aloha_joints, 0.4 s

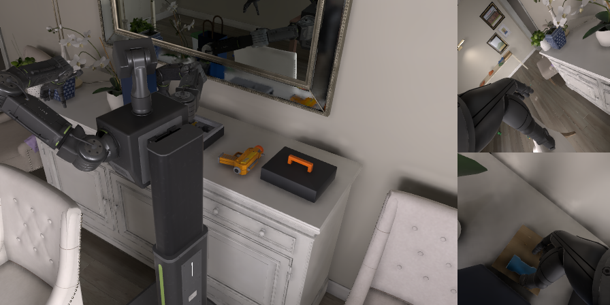R joints 92 60 -118 56 100 -58 80, 566 -519 999, 10 51 -85, 18 -85 -49, 28, tips 12 11 104, 13 68 105, 6 36 62, -8 34 55, -18 33 50. L joints 131 26 -113 108 87 -69 81, 516 46 1259, 0 0 -100, -100 0 0, 81, tips 13 10 103, 18 -89 104, 3 -90 105, -11 -90 102, -24 -88 86. Torso joints 840. Base. Camera -934 797 2078, 50 -65 -57, -77 -63 4
[2.289, 0.460, -1.975, 1.879, 1.517, -1.197, 1.415, 1.00, 0.013, 0.010, 0.103, 0.018, -0.089, 0.104, 0.003, -0.090, 0.105, -0.011, -0.090, 0.102, -0.024, -0.088, 0.086, 1.603, 1.046, -2.052, 0.973, 1.754, -1.011, 1.389, 0.35, 0.012, 0.011, 0.104, 0.013, 0.068, 0.105, 0.006, 0.036, 0.062, -0.008, 0.034, 0.055, -0.018, 0.033, 0.050, 0.840, 0.000, 0.000, 0.000]

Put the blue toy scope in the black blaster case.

[2.288, 0.460, -1.975, 1.877, 1.518, -1.197, 1.414, 1.00, 0.013, 0.010, 0.103, 0.018, -0.089, 0.104, 0.003, -0.090, 0.105, -0.011, -0.090, 0.102, -0.024, -0.088, 0.086, 1.595, 1.036, -2.048, 0.958, 1.760, -1.009, 1.390, 0.35, 0.012, 0.011, 0.104, 0.013, 0.068, 0.106, 0.006, 0.037, 0.062, -0.008, 0.034, 0.055, -0.018, 0.033, 0.051, 0.840, 0.000, 0.000, 0.000]
